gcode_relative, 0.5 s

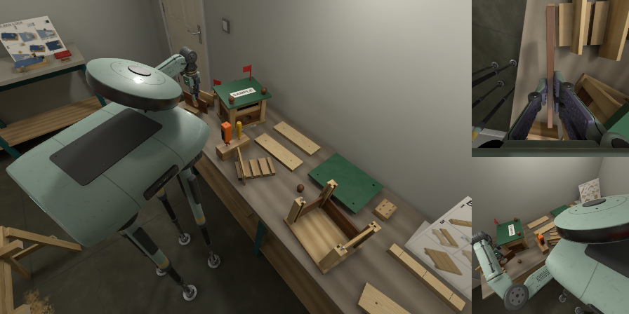R 609 280 198, 1 1 -100, 100 -7 1, 9. Base. Camera -179 -542 957, 54 36 -76, 56 -83 0

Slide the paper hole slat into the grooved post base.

G91 G1 X-7.0 Y-105.0 Z57.8 A0.1 B0.0 C-2.1 S6.9
